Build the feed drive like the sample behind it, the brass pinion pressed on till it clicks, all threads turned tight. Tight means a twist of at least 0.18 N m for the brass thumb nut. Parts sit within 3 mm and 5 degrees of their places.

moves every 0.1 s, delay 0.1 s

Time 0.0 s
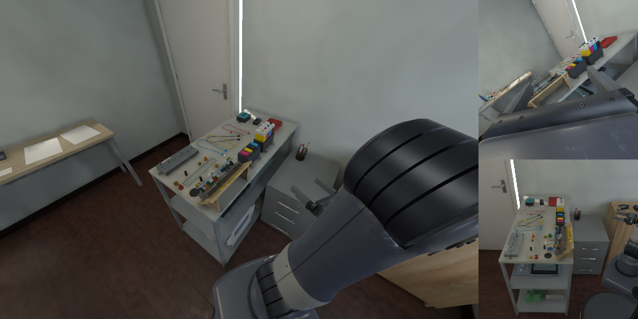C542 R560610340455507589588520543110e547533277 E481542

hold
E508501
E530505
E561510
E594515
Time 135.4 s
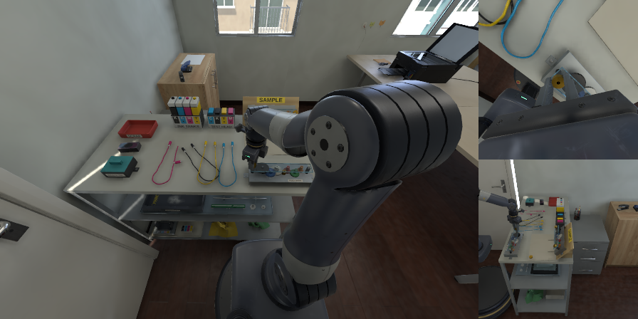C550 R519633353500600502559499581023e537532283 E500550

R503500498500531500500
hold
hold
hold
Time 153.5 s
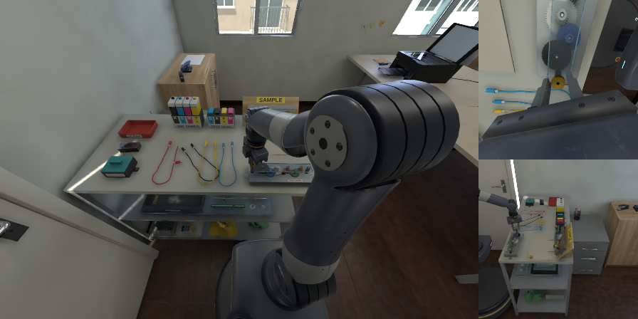C550 R520634353500600501547501412033e537532284 E500550

R501499500501445500500
R501500499501446500500
R500500499500448499500
R500499500500468500500
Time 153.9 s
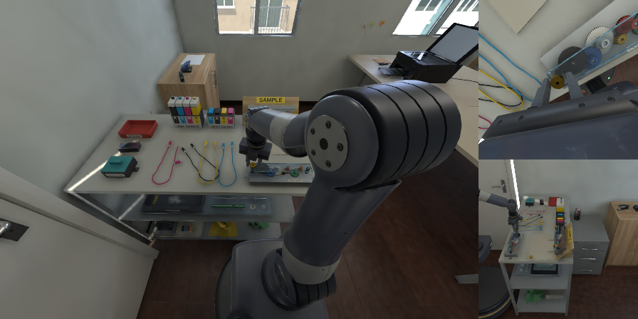C550 R520634353500600502597501476033e537532284 E500550

R501499500500488500500
hold
hold
R500500499500524500486
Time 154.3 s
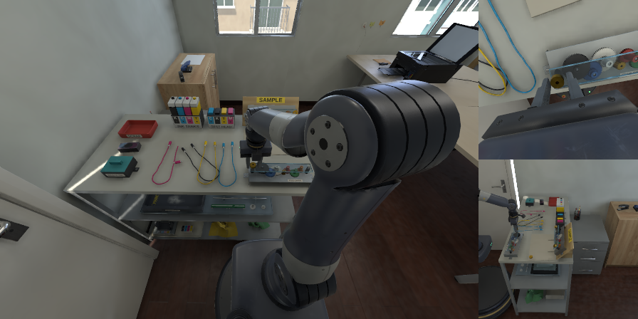C550 R520634353500600502600499505033e537532284 E500550

R500500499500547500500
R501500500500555501500
R502500500500555500500
R502500500500555500500
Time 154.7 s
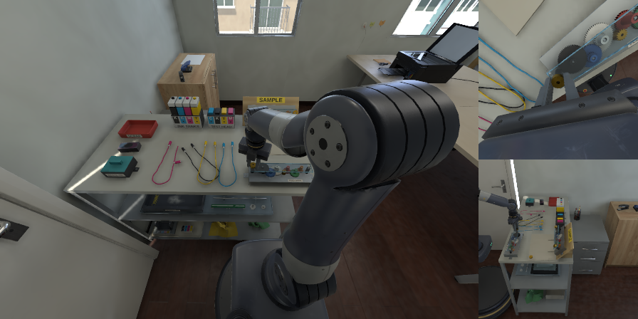C550 R519634353500600502587501452024e537532284 E500550

R502500499500554500494
R502500499500556500500
R502500499500555500500
R502500499500556500500
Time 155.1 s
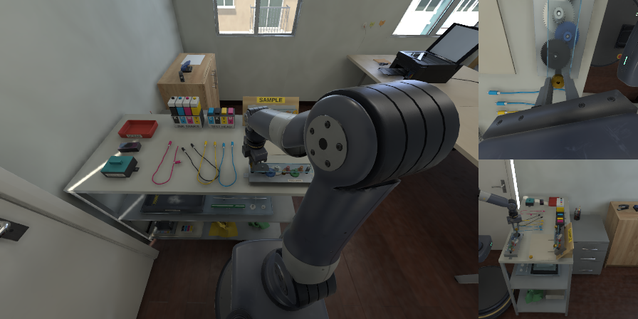C550 R519634353500600502523502403023e537532284 E500550

R502500499500555500500
R502500499500555500500
R502500499500555500500
R502500499500556500500
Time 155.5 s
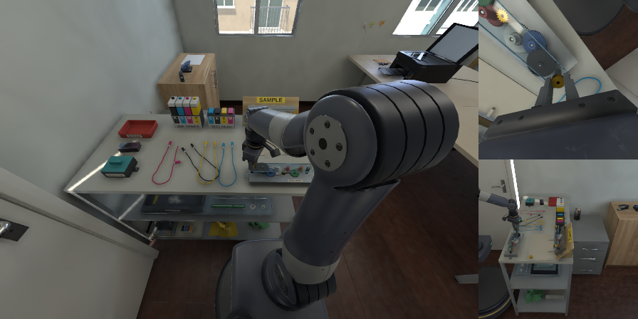C550 R519634353500600502434501425023e537532284 E500550

R502500499500555500500
R502500499500555500500
R502500499500556500500
R502500499500555500500
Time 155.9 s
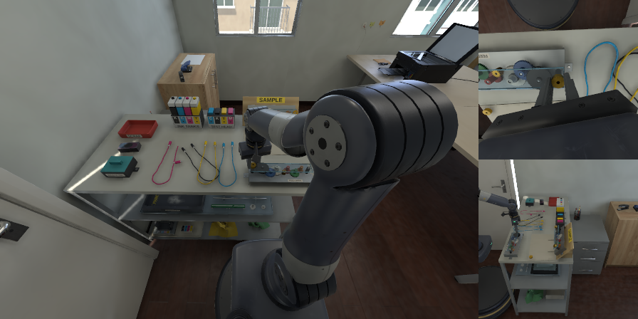C550 R519634353500600502401501487023e537532284 E500550

R502500499501555500500
R502500499501555500500
R502500499500555501500
R502500499500555501500
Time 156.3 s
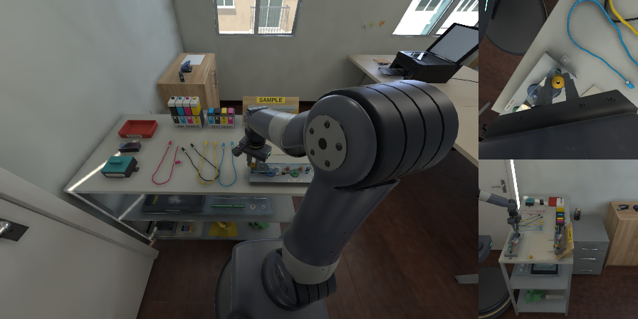C550 R519634353501600502424499565023e537532284 E500550

R502500499500554500500
R502500499500555500500
R502500499500556500500
R502500499500555500500
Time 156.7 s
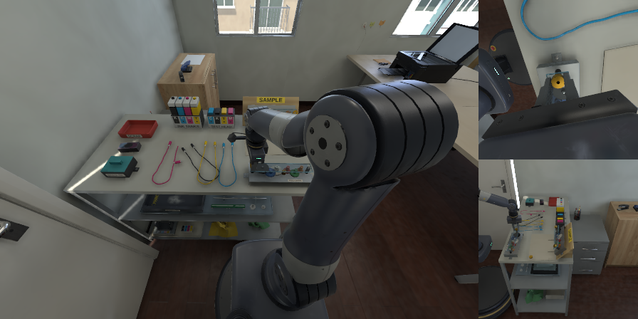C550 R519634353500600502498498600023e537532284 E500550

R502500499500556500500
R502500499500555500500
R502500499500551500500
R502500499500532500500
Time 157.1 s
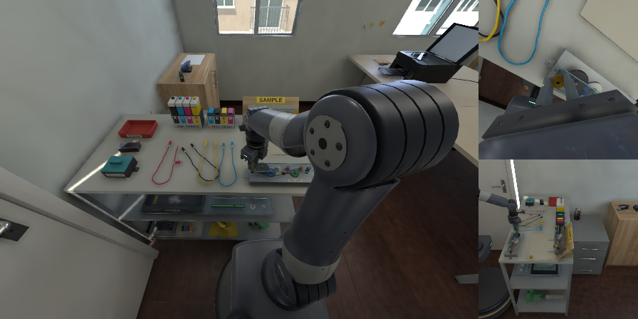C550 R519634353500600502573499569023e537532284 E500550

hold
hold
R502500500500500500500
hold
R501500500
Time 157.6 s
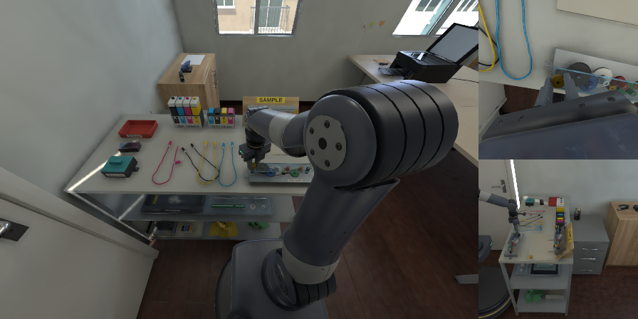C550 R519634353500600502589499545023e537532284 E500550

hold
hold
hold
R501500500500500500500
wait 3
R501500500500496500510
R501500500500476500500
R502500499500456500500
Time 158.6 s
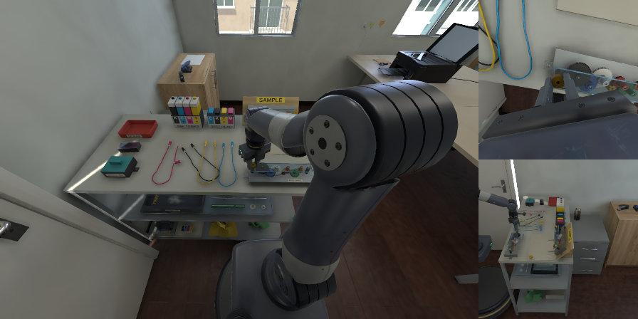C550 R519634353500600502588499547026e537532284 E500550

R501499499500447500500
R501499499500445500500
R501499500500445500500
R501500500500445500500
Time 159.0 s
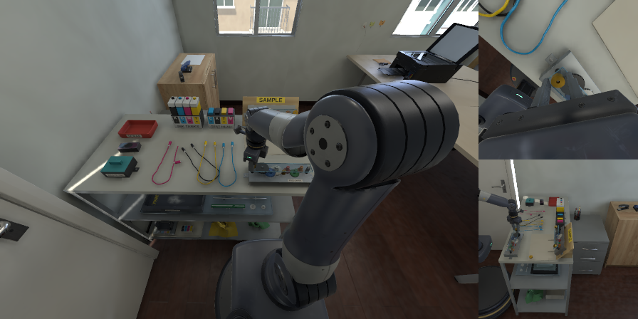C550 R520634353500600502533498594033e537532284 E500550

R500500500500445500500
R500500499500445500500
R500499499500445500500
R501499500500444500500
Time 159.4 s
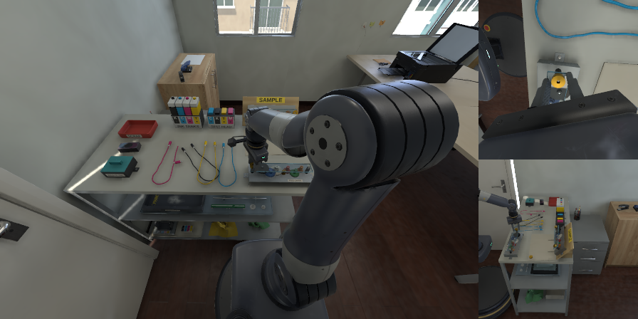C550 R520634353500600502444499583033e537532284 E500550

R501500500500444500500
R501500499500445500500
R500500499500445500500
R500499500500445500500
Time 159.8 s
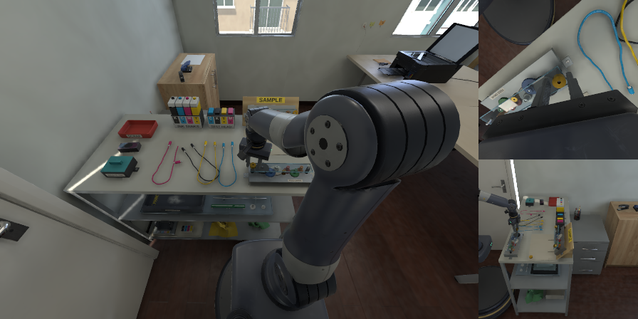C550 R520634353500600502403500523033e537532284 E500550

R501499500500446499500
R501500500500445499500
R500500499500445500500
R500500500500445500500
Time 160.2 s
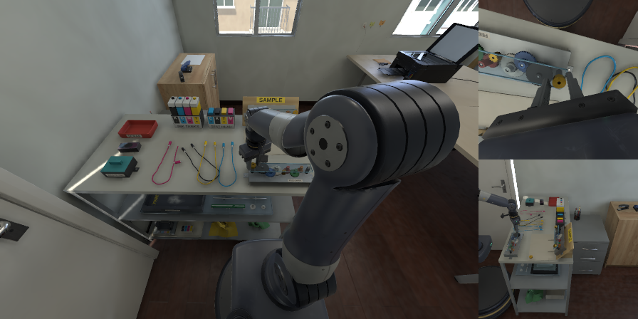C550 R520634353501600502417501444033e537532284 E500550

R501499500500444500500
R501499500500444500500
R501500499500445500500
R501500499500446500500
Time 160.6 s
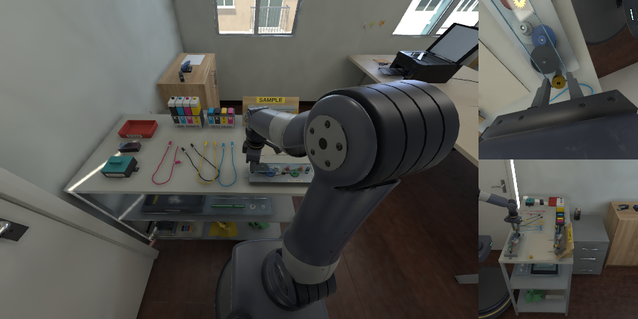C550 R520634353500600502487502401033e537532284 E500550

R500500500500445500500
R500499500500445500500
R500499499500444500500
R501499499500445500500
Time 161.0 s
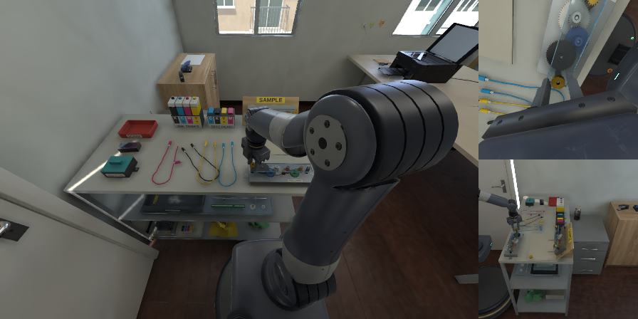C550 R520634353500600501572501430033e537532284 E500550

R501500500500445500500
R501500500501449500500
R501500500501468500500
R500499499500489500500
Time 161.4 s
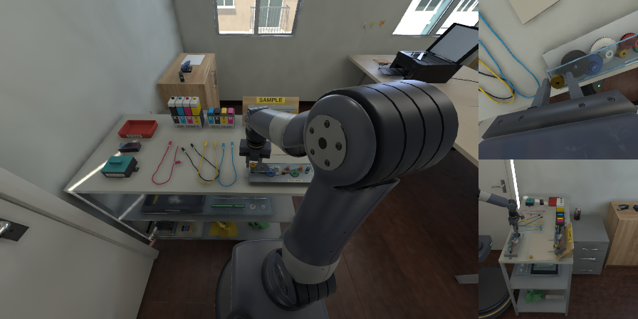C550 R520634353500600502600500500033e537532284 E500550

hold
hold
R501500500500523500467
R501500500500545500500
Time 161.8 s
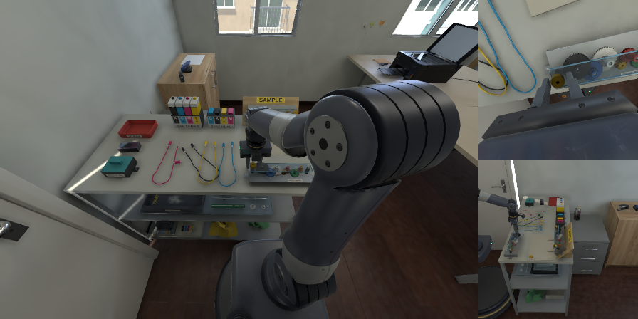C550 R520634353500600502600500504033e537532284 E500550

R501500500500552500500
R502500500500553500500
R502500500500554500500
R502500500500554500500
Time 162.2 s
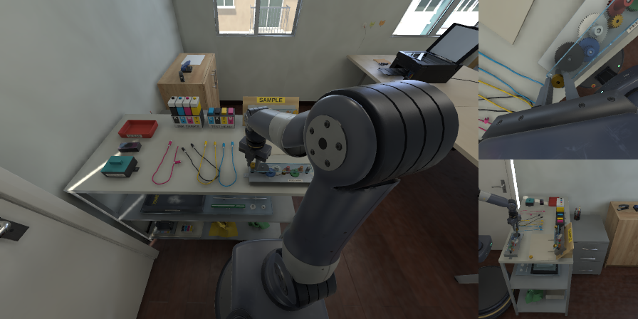C550 R519634353500600502578501437023e537532284 E500550

R502500500500553500500
R502500499500553500500
R502500499500554500500
R502500499500553500500
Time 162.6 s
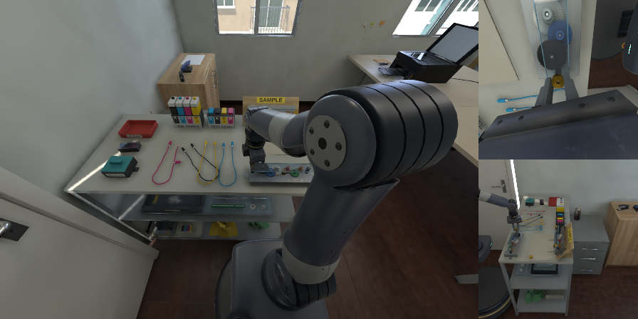C550 R519634353500600502507502400023e537532284 E500550

R502500499500553500500
R502500499500553500500
R502500499500553500500
R502500499500553500500
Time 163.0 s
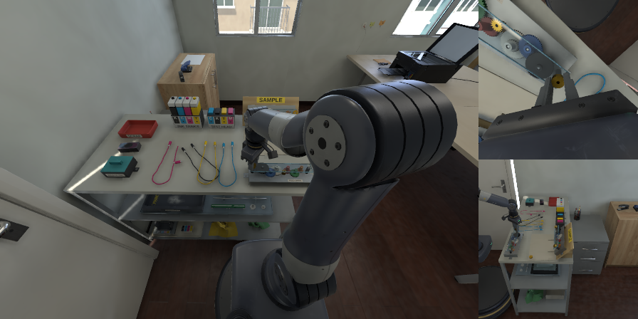C550 R519634353500600501433501426023e537532284 E500550

R502500499500554500500
R502500499500554500500
R502500499501553500500
R502500499501553500500
